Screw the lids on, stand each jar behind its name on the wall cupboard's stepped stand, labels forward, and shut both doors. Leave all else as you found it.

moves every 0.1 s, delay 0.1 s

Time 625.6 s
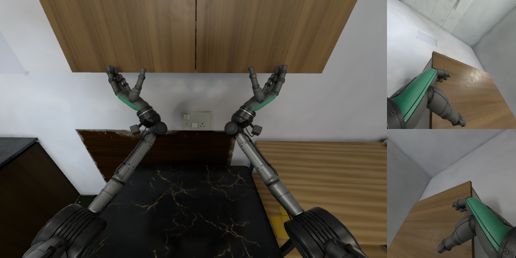C536 R562533375494406533598501521096t515489623i521605624m503604625r487605622l472603603e568593282 L448533377508406534597499475096t515514622i521392623m504391624r487391621l472395602e439592284 E500536

R522515462500501500500 L477514463
R524516460 L475515461
R522514463 L477514464
R517511472 L482511473
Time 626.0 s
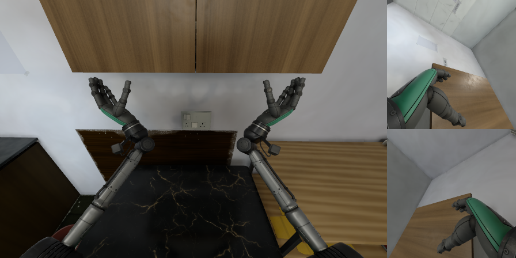C536 R571539360494406534598501520096t515489623i521605624m503604625r487605622l472603603e575602268 L439539363508406534597499475096t515514622i521392623m504391624r487391621l472395602e430601271 E500536

R511508482 L488508482
R506504492 L494504492
hold
hold
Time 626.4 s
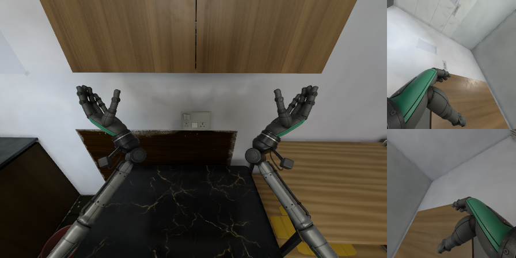C536 R575542353494406534598501520096t515489623i521605624m503604625r487605622l472603603e580605260 L435542356508406534597499475096t515514622i521392623m504391624r487391621l472395602e425603262 E500536

Ll500499499
hold
Ll500498499
hold
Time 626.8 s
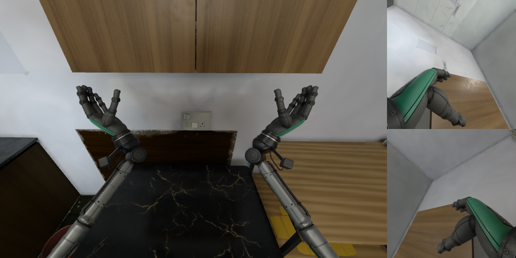C536 R575542354494406534598501520096t515489623i521605624m503604625r487605622l472603603e580605260 L435542356508406534597499475096t515514622i521392623m504391624r487391621l472397603e425603262 E500536

hold
hold
hold
hold
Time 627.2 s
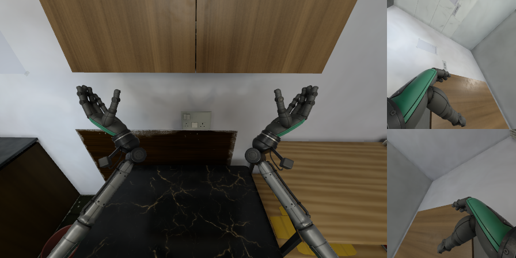C536 R575542354494406534598501520096t515489623i521605624m503604625r487605622l472603603e580605260 L435542356508406534597499475096t515514622i521392623m504391624r487391621l472394601e425603262 E500536

hold
hold
hold
hold
